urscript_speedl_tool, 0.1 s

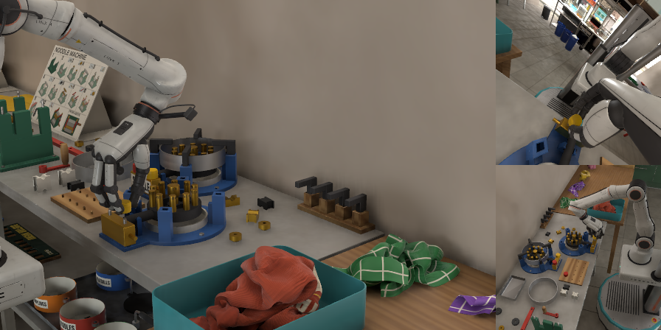R -286 603 1582, -3 100 -3, -74 -4 -67, 23, tips 21 43 176, 34 86 178, 9 87 178, -15 60 80, -31 60 72. Base. Camera 1513, 0 31 95, 100 1 0

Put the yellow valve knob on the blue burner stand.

speedl(in_tool([-0.002, -0.001, 0.067, -0.04, -0.05, -0.01]), a=5)
rq_move(240)
set_thumb([0.000, 0.000, 0.000])
set_index([0.000, 0.000, 0.000])
set_middle([0.000, 0.000, 0.000])
set_ring([0.000, 0.000, 0.000])
set_little([0.000, 0.000, 0.000])
set_base([0.000, 0.000, 0.00])
